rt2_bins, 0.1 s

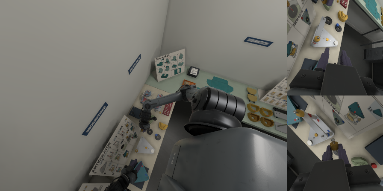R 250 -183 134, -7 34 -94, 80 -55 -26, 20. L 182 47 186, -24 -70 -67, -91 -8 41, 35. Base. Camera 188 -59 1018, 21 -43 -88, -90 -43 0

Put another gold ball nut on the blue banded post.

0 120 146 130 141 128 138 255 129 127 129 127 129 125 160 128 128 128
